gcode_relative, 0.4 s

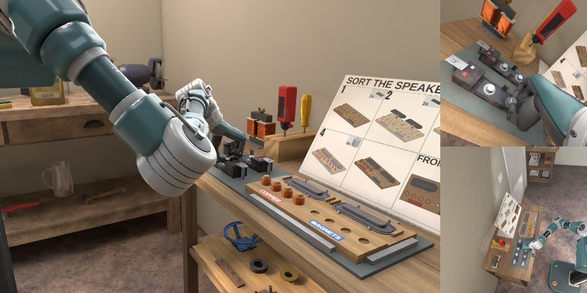R 502 -46 26, 1 1 -100, 100 0 1, 3, tips 17 33 106, 19 59 109, 6 44 65, -10 40 58, -21 40 53. Base. Camera 58 -802 334, 46 84 -28, 88 -48 0

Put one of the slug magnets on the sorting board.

G91 G1 X-0.2 Y0.1 Z2.2 A0.0 B0.0 C0.0 S0.0
M100 (thumb) -1.1 -10.8 6.9
M100 (index) -1.8 10.0 8.2
M100 (middle) 0.0 1.1 -1.9
M100 (ring) 0.1 0.7 -1.4
M100 (little) -0.4 1.0 -1.3
